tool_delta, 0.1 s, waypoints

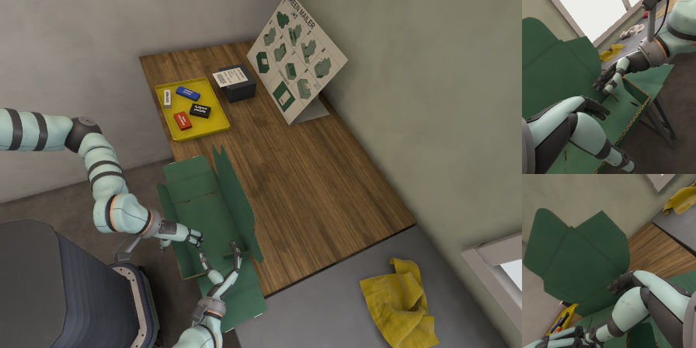R -12 690 184, -40 -1 92, 90 18 39, 68, tips 13 -1 105, 18 79 105, 4 80 106. L -106 717 196, 8 99 -13, -98 5 -17, 75, tips 13 5 105, 18 -83 105, 3 -83 105. Base. Camera 1557, 12 85 51, 99 -14 0

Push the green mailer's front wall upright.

R493503498500501504503t500500500i500500500m492505499 L499497502500500501499t500499500i500500500m500500500 B500500500
